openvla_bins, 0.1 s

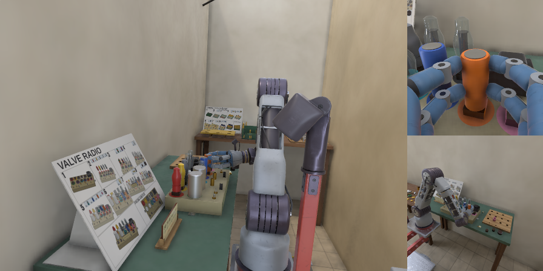R 31 117 1223, -99 9 -8, -10 -19 98, 26, tips 19 -20 146, 18 22 146, -18 20 146, -18 -19 145. Base. Camera 426, 4 -98 -18

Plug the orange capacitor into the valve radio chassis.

128 128 128 128 128 128 55 128 128 128 128 129 128 128 129 128 128 126 128 128 128 128
